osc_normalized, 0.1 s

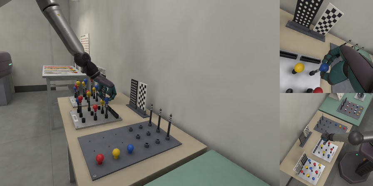R 514 197 951, 1 1 -100, 98 -19 1, 20, tips 15 30 124, 24 64 125, 7 65 124, -10 43 56, -22 42 51. Base. Camera 369 -553 1208, 40 87 -27, 91 -40 8

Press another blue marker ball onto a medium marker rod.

[0.002, 0.002, 0.029, 0.000, 0.000, 0.000, 0.89, -0.007, -0.069, 0.025, 0.006, 0.036, 0.014, 0.001, 0.030, 0.013, 0.000, 0.000, 0.000, 0.000, 0.000, 0.000, 0.000, 0.000, 0.000]
